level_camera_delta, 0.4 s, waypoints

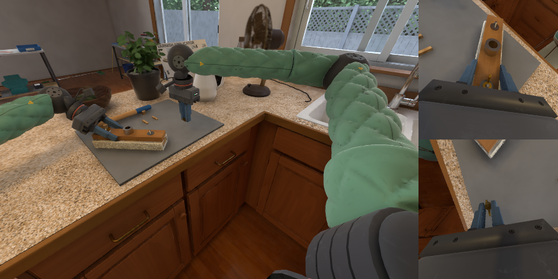R -89 323 610, 0 100 0, -80 0 60, 14. L -330 348 536, 82 58 -5, -6 0 -100, 48. Base. Camera 408, 0 57 82, 100 0 0

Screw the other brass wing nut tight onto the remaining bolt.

R449480465500414500486 L500500500500500500490 B500500500
